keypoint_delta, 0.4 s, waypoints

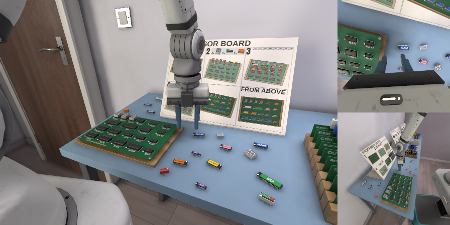R 41 271 469, -1 100 1, 99 1 -12, 39. Base. Camera 324, -3 44 90, 100 6 0

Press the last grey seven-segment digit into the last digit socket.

R595501442519501533486500465
